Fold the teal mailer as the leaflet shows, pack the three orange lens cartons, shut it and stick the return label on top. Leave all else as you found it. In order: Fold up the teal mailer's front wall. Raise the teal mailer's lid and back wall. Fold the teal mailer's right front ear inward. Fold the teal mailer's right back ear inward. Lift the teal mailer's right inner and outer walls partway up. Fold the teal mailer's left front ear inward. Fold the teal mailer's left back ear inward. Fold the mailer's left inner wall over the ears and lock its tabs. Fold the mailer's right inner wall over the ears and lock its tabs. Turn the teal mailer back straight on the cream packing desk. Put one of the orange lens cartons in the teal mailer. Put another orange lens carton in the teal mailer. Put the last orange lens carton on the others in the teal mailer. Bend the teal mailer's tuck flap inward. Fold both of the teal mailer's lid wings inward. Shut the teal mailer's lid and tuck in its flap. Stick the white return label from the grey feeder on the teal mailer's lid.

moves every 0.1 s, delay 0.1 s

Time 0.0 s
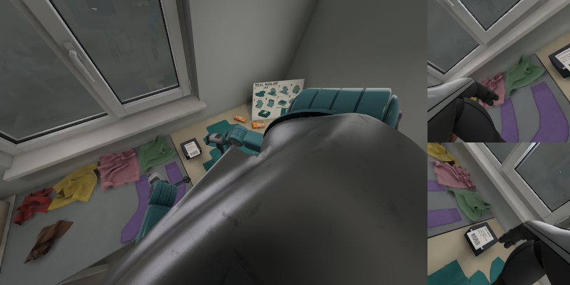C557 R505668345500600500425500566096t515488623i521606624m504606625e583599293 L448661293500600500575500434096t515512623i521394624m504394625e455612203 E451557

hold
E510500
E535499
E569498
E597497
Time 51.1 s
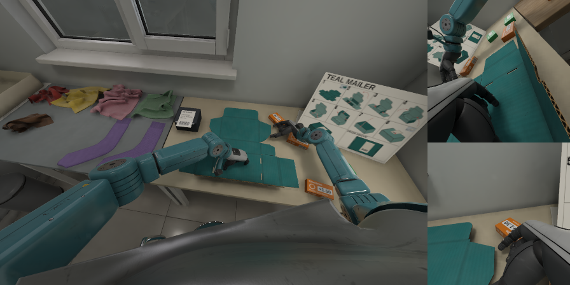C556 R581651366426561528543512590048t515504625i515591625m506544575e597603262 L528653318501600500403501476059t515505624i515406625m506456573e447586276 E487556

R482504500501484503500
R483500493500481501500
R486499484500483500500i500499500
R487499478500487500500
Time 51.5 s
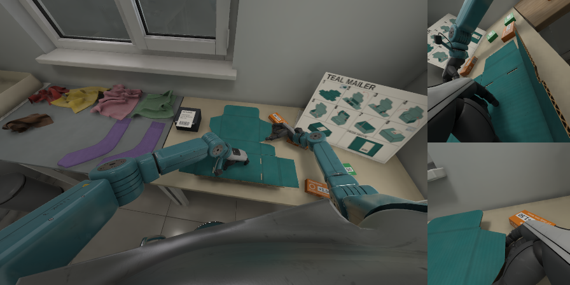C556 R575652364419557514525512596049t515504625i515591625m506544575e595602267 L528653318501600500403501476059t515505624i515406625m506456573e447586276 E487556

R488498476503492499500
R489495477507497499500
R491488479509499499500i501498500
R493479482507499499500
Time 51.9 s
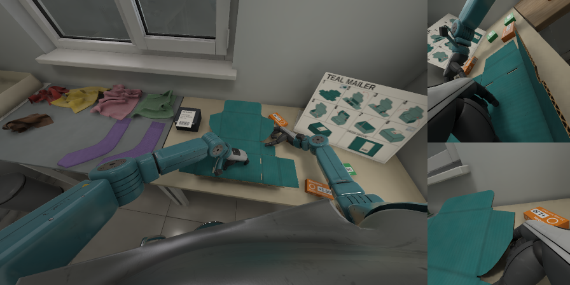C556 R570650354418557507514507599048t515504625i515591625m506544575e597604259 L528653318501600500403501476059t515505624i515407625m506456573e446586276 E487556

R496473485504500500500
R497471485502500500500
R498472482
R497473480
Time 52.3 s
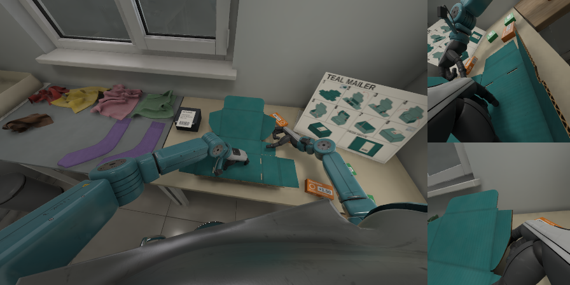C556 R568640347419558511514500599048t515504625i515590625m506544575e601604247 L528653318501600500403501476059t515505624i515407625m506456573e447586276 E487556

R497476477
R496480474
R495485471
R495489469m500500499
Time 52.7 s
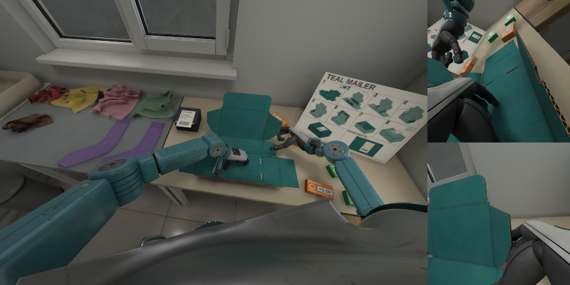C556 R567630337419558511514500599049t515504625i514592625m506544575e605600236 L528653318501600500403501476059t515505624i515407625m506456573e446586276 E487556

R495492470i501496501
R495495472i501495502
R496497481
R498499494i501493501
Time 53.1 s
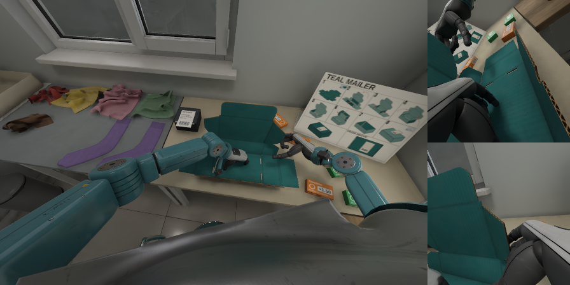C556 R565626323419558512514500599050t515504625i515594626m506544574e605597221 L528653318501600500403501476059t515505624i515407625m506456573e446586276 E487556

R500501508i501492501
R502504519i502492500m500500501
R503508529
R504513538
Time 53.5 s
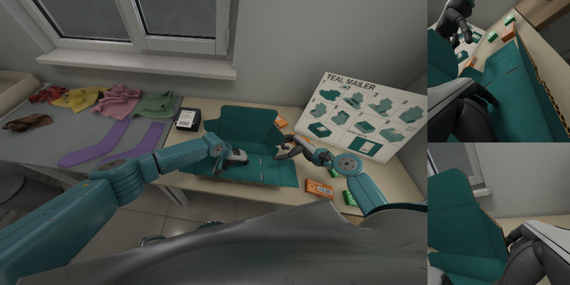C556 R565626325419557511514500599048t515504625i515590626m506543574e606598224 L528653318501600500403501476059t515505624i515406625m506456573e446586276 E487556

R505520542
R505527541i500499500
R505533536i499500500
R505538531i499501500
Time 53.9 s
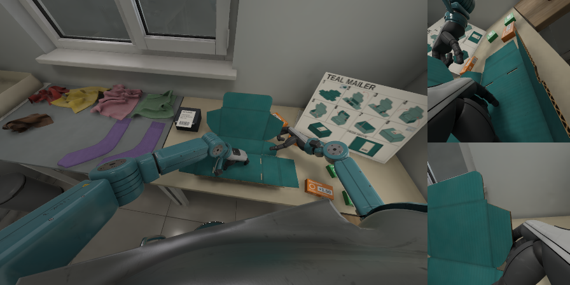C556 R567635342418557511513500599046t515504625i516586626m506543574e603602244 L528653318501600500403501476059t515505624i515406625m506456573e447586276 E487556

R505537524i499502500
R504532517i499503500
R503522511
hold
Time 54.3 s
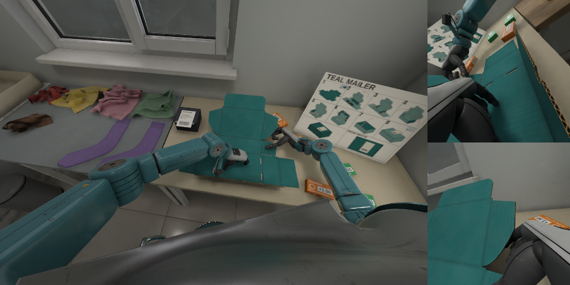C556 R569647350418557511513500599047t515504625i515588626m506543574e598605252 L528653318501600500403501476059t515505624i515406625m506456573e447586276 E487556

hold
hold
R500502501 L494505499t500495501
L491496500500498501500t500496501i500498501
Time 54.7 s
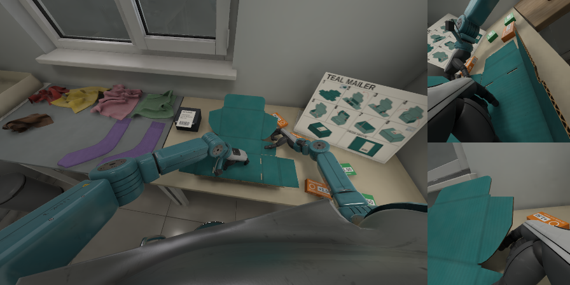C556 R569649352419557511513500599048t515504625i515590626m506543574e597605254 L528653317501600500403501476059t515505624i515406625m506456573e446585276 E487556

L482491502500491500500t500500501i500498500m500500501
L473488504500485499500t500503500i500498500
L467492506500483500500
L466496506500482500500
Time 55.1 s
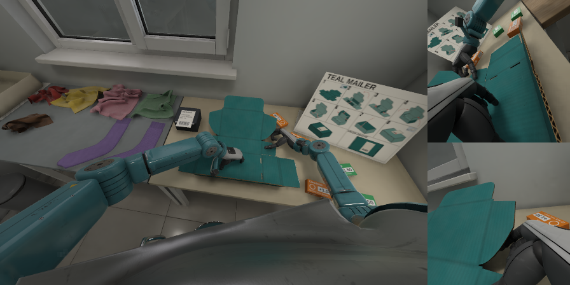C556 R569649351419557511513500599048t515504625i515590626m506543574e597605254 L519649318500600500408500462059t515503625i515403625m506456574e434586275 E487556

L467497506500482500500
L467497506500482500500
R500500500 L467497506500482500500
L467497506500482500500
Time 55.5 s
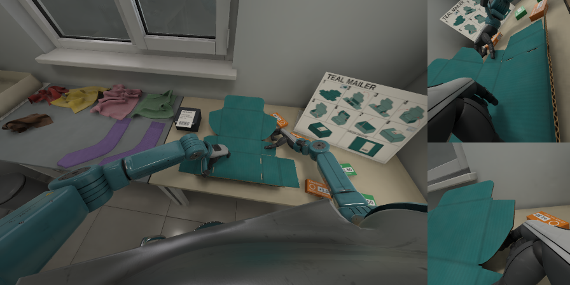C556 R569650351419557511513500599048t515504625i515590626m506543574e597605254 L505648321500600500421501439060t515504625i515403625m506456574e423588269 E487556

L467497506500482500500
L466497506500481500500e481502488
L466497506500481500500
L467497507500482500500
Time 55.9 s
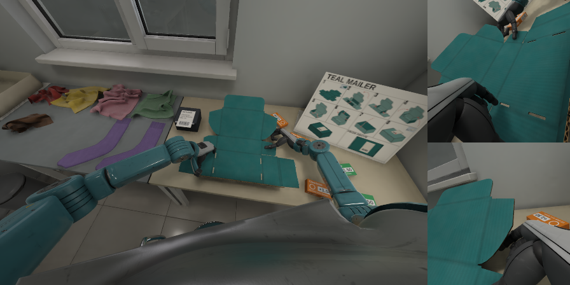C556 R569650351419557511513500599048t515504625i515590626m506543574e597605254 L491646323501600501440501420060t515504625i515403625m506456574e414590264 E487556

L466502506499483501500
L467508506500485501500
L475515504500491500500
L484519502
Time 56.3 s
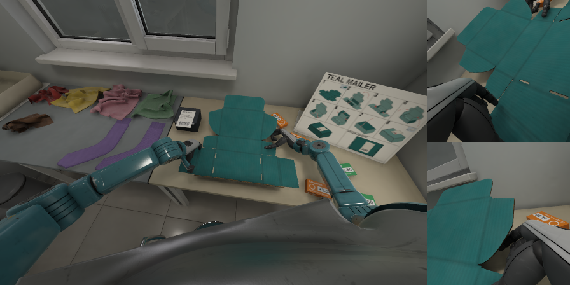C556 R569650351419557511513500599048t515504625i515590626m506543574e597605254 L477648326500600500460500408060t515504625i515403625m506456574e410592259 E487556

L493517501
R500499499 L498513500
R499491496 L500510500
R498482492 L500512499t500498500
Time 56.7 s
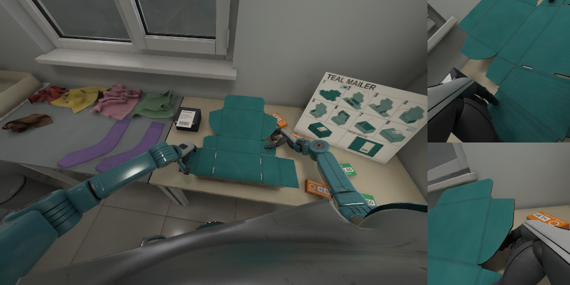C556 R569649351419557511513500599048t515504625i515590626m506543574e597605253 L475653327500600500461500408061t515505624i515403625m506456574e410592257 E487556

R498475488500498500500
R498472485500495500500i500501500 Li501498500
R499473482500493500500 Lt501495501
R500475479500491501500 Lt501494501i501497500
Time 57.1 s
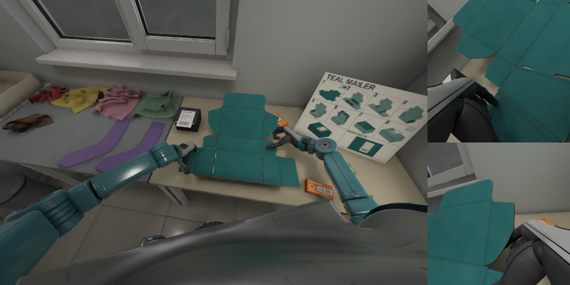C556 R568638346419558508509500600048t515504625i515590626m506543574e604602246 L475653327501600501461501408062t514507624i514405625m506456574e410593258 E487556

R501478477500488501500
R501481475500486500500 L499513498t501493502
R501486472499484500500i501499500 Li502496500
R501491471499483500500 Lt502492502
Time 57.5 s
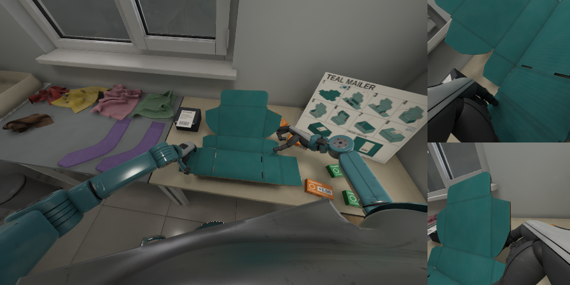C556 R568630335419558494492499600049t515504625i515592625m506543574e610597242 L475653327501600501461501408062t514507624i514405626m506456574e410593258 E487556

R501495472500482501500i501497500 Lt501494501i501497499
R501499472500481501500 Lt501491502i500505501m500500499
R500504472500481500500i501496500 Lt501484502i500513501m500500497
R500508472499482500500i501495500 Lt501478502i500519502
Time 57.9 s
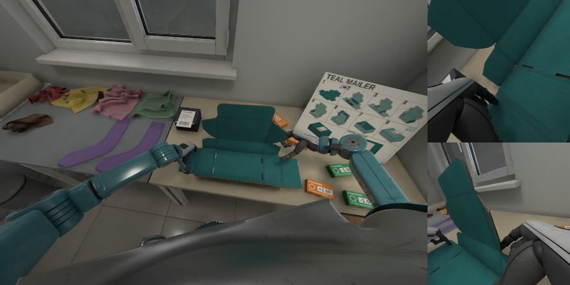C556 R569628323422557476470499595049t515504625i515593625m506543574e612595241 L475653327501600501460501408063t514507624i515402626m506456574e410593258 E487556

R499512471499484500500i501495500 Lt502479503m500500497
R499515472499486500500i501495500 Lt502481502i500515501m500500497
R498517476499490500500 Lt503484502i501512501m500500497
R497518480500494500500 Lt503485502i501510501m500500497
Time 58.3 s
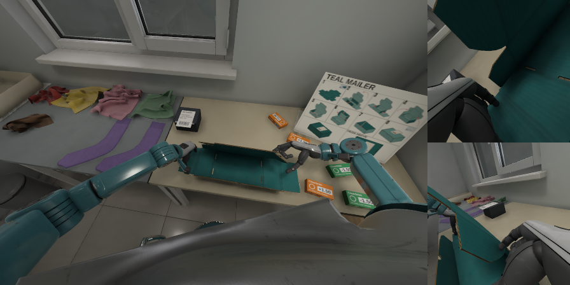C556 R569633309430557457448500585048t515504625i516590625m506543574e613594240 L475653328501600501460501408058t513504624i515407626m506456570e410593258 E487556

R497518484500497500500 Lt502487502i500509501m500500497
R498516487500498500500i499498501 L497513497t502489502i500507501m501500497
R499510493 Lt502490501i500506501m501500497
R499504498499499499500i499499501 Li500505501m500500497
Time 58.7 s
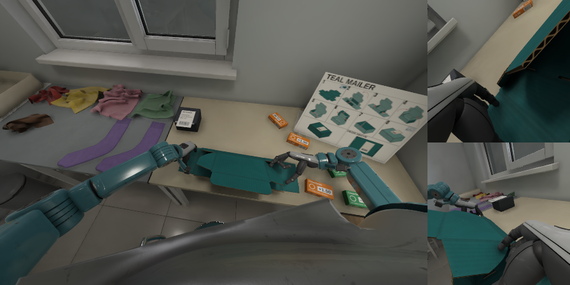C556 R569639303432557455444499583047t515504625i516589625m506543574e612595237 L475653328501600501460501408058t513504625i515406626m506456566e410593258 E487556

Lm500499498
Ri499500500 Lt502491501m500499498
hold
R500500501 Lt502492501i500504500
R500496505i500501500 Lt502493501m500500501
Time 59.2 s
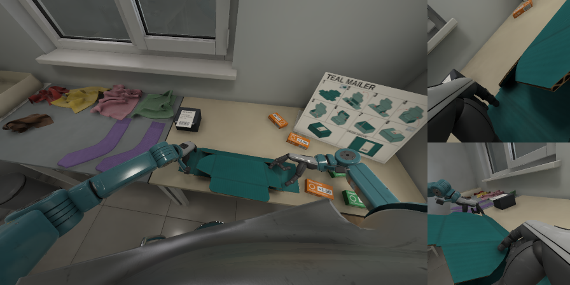C556 R569640302432558454444500583047t515504625i515589626m506543574e612595237 L475653327501600501460501408059t513504624i515406626m507455563e410593258 E487556

R501491510 Lt502494501i500503500
R502485519500504500500 Lt502495501i500502500m500501503
R503481526500509500500i500501500 Lt502496501i500501500m500501503
R503481532500513500500 Lt502497501i499500500m500501504
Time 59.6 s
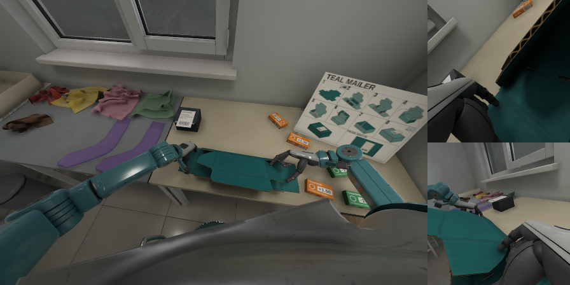C556 R569635307431558457447500585048t515504625i515589626m506543574e613595240 L475653327501600501460501408059t513504624i515406626m507456565e410593258 E487556

R503483537500516500500 Li500499500m500500504
R502489539500519500500i500501500 Lt502498501m500500504
R502496539500520500500
R504505539500520500500e493506506 Lt502498500i500498500m500500502
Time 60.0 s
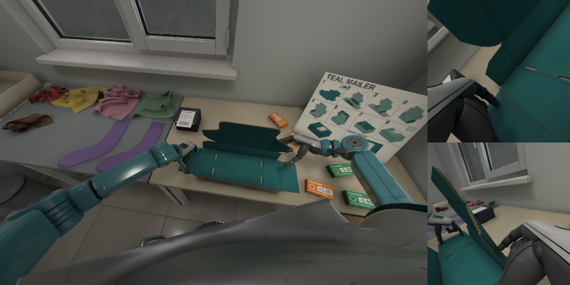C556 R570629322422558474468500595048t515504625i515590626m506543574e612596243 L475653327501600501460501408058t513504624i516406626m507456570e410593258 E487556

R508513536500520500500e492507505 Lm500500502
R521517521500519500500
R533519504500517500500
R533526493500515500500 Lm500500501
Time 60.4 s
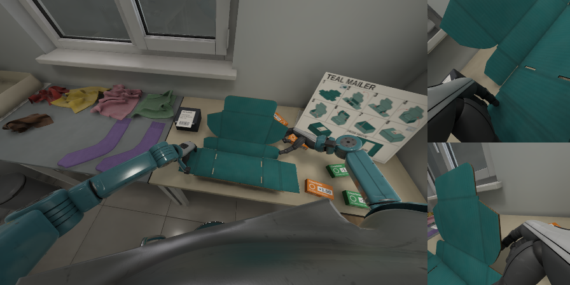C556 R576633334418557496495500600048t515504625i515590626m506543574e609598241 L475653327501600501460501408058t513504624i516406626m507456572e410593258 E487556

R523533490500513500500 Lt502499501
R509534492500510499500
R500529495500506499500
R497517498
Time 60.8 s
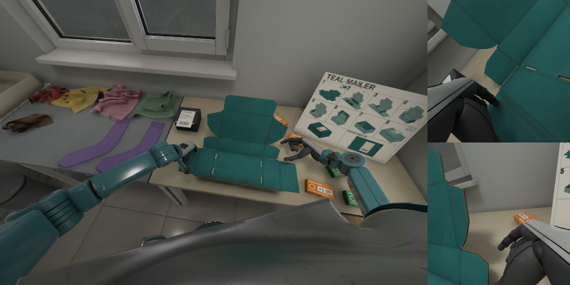C556 R584644332418557509511500599048t515504625i515590626m506543574e605601237 L475653327501600501460501408058t513504624i516406626m507456572e410593258 E487556

Lt502496501i499500500
R499501501 Lt502495501i500502500m500500498
Lt502494501m500500497
Li500503500m500500497
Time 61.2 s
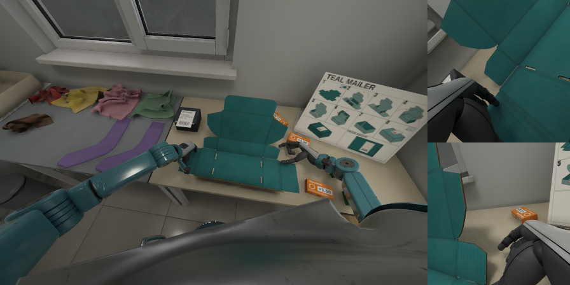C556 R584649331419557511513500599048t515504625i515590626m506543574e603602236 L475653327501600501460501408058t513504624i516406626m507456571e410593258 E487556

Li500502501m500500497
Lt502496500i500501500
Lm500500499
Lt502496501
Lt502496501m500500501
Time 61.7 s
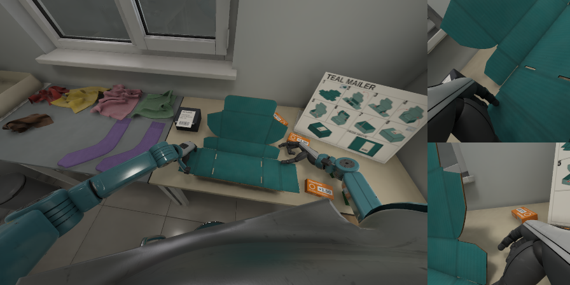C556 R584649331419557510513500599048t515504625i515590626m506543574e603602236 L475653327501600501460501408059t513504624i516406626m507456569e410593258 E487556

Lt502497501i499500500m500500502
Li500499500
Lm500500502
R502496499 L497507497t502490501i500507501
R508488497 L497497497t502479501i500518501m500500499
R511477490501500498500 L499483498500502501500t503468499i501531499m500500497
R510467481502498495500 L502468499500506500500t502472497i502528497e489485509
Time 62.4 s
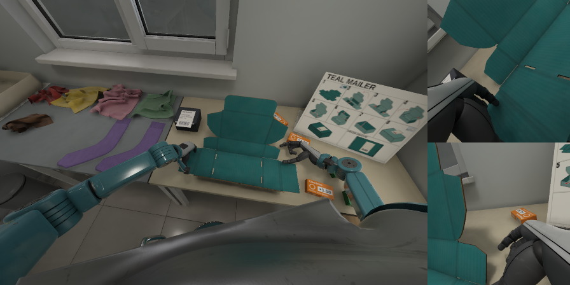C556 R585646330419558510513500599048t515504625i515590626m506543574e604601235 L474652326500600500461500408048t515496625i516410626m507456570e409592257 E487556

R505462473504496493500 L504463499500511500500t499514499i499485499m500500505e487479512
R499463470505495491500 L505469499500514500500
R497476479504496494500 L504483499500510500500t499522500
R498492491501498498500
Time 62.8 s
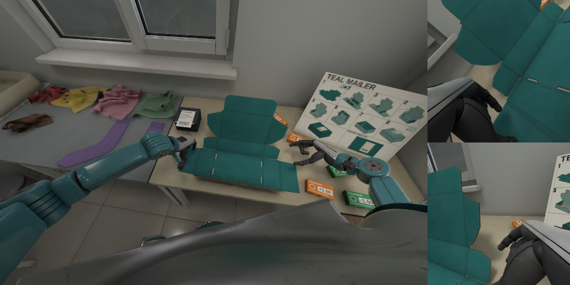C556 R588632320425565510508494599048t515504625i515590626m506543574e609594222 L476639326500600500448500414040t515490625i515415626m507457573e405586261 E487556

hold
R500501501 L500500501
hold
R500499498
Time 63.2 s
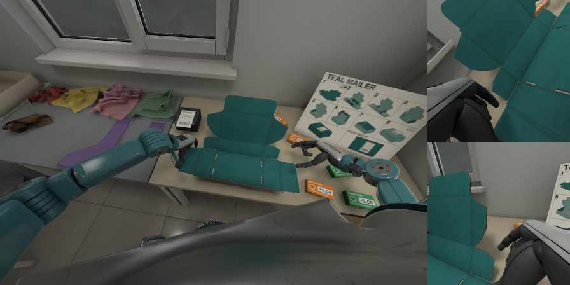C556 R587630318426566510507493600048t515504625i515590626m506543574e610593220 L476638326500600500445500416051t515498624i515408626m507456574e404584262 E487556

R499496495501500499500 L500498500500502500500
R499491491501499497500 L500494500500505500500
R498487487502498496500 L502487500500511500500
R498486487502498496500 L505482499500516500500
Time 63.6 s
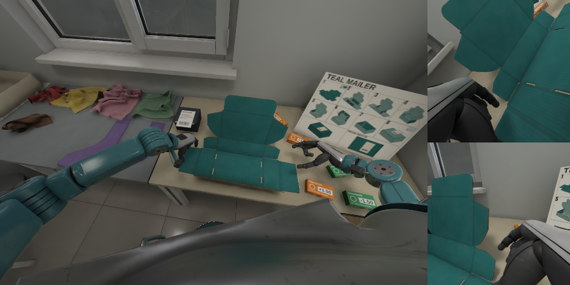C556 R587628316427568510506492599048t515504625i515590626m506543574e610592217 L476637326500600500443500418051t515498624i515408626m507456574e404583262 E487556

R499492492 L506479499500517500500
R499498498500499499500 L506480499500517500500
R500500500 L506480499499518500500
L505482499499517500500
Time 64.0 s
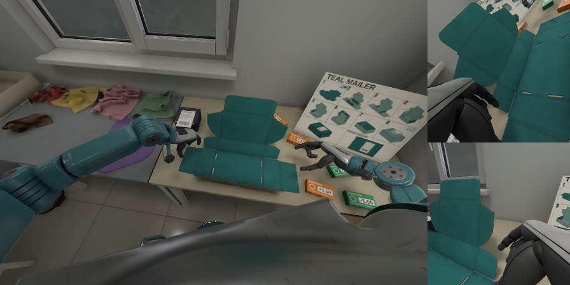C556 R587624313430570510503490599048t515504625i515590626m506543574e610589214 L479628325500600501423500436051t515498624i515408626m507456574e402576268 E487556

L504485499500513500500
L503490499500508500500
hold
hold
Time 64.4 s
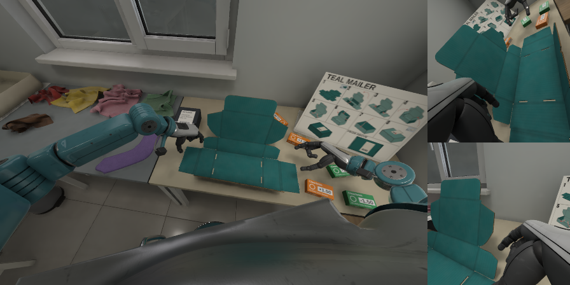C556 R587624312430570509503490599048t515504625i515590626m506543574e610589214 L480622325500600500414500450051t515498624i515408626m507456574e402572270 E487556

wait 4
L499501500
hold
hold
hold
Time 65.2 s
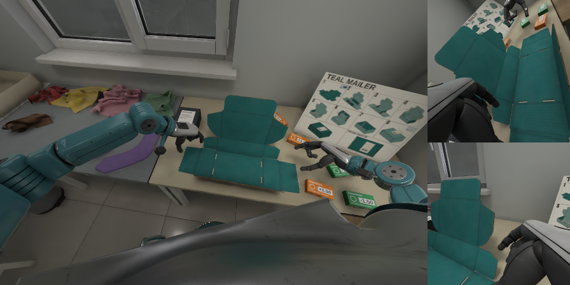C556 R587624312430570510503490599048t515504625i515590626m506543574e610589214 L480622325500600500414500450051t515498624i515408626m507456574e402573270 E487556

B500500498
B498499489
B495498474
R501500499 B492497458
L501499499500501500500 B489496445
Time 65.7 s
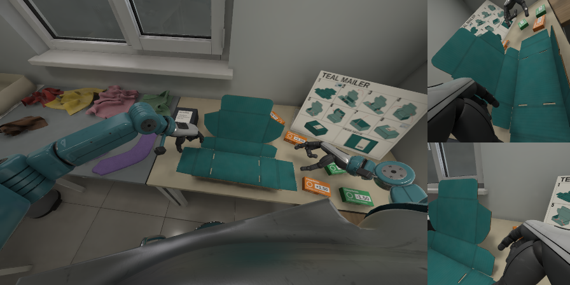C556 R587624312430570509503490599048t515504625i515590626m506543574e611589211 L480622325500600500414500450051t515498624i515408626m507456574e404573271 E487556

B488495436
B487495432
B487496433
B488496437
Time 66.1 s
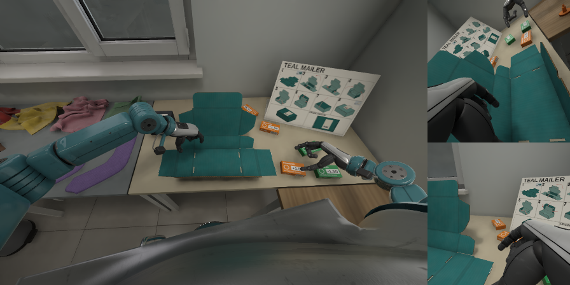C556 R587624312430570510503490599048t515504625i515590626m506543574e610589210 L480622325500600500413500450051t515498624i515408626m507456574e404572272 E487556

B490496446
B492497459
B495498475
B498500490
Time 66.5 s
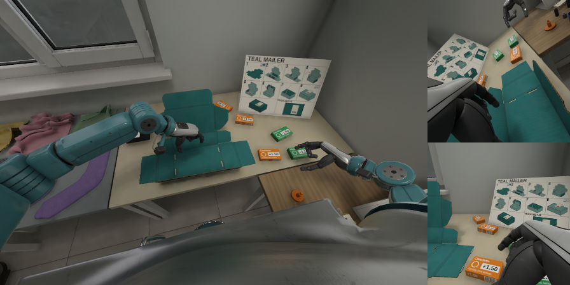C556 R587624312430570510503490599048t515504625i515590626m506543574e610589213 L480622325500600500413500450051t515498624i515408626m507456574e402572270 E487556

hold
hold
hold
hold
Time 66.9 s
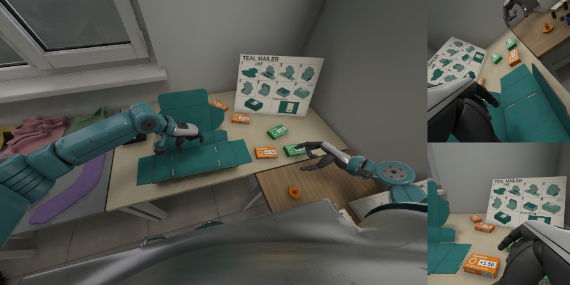C556 R587624312430570510503490599048t515504625i515590626m506543574e610589213 L480622325500600500413500450051t515498624i515408626m507456574e402572270 E487556

R490504501500498501500 Lt500502500i500497500
R477508502500496501500
R464513504501493502500 Li500498500
R456516504501491502500 L498500500500501500500
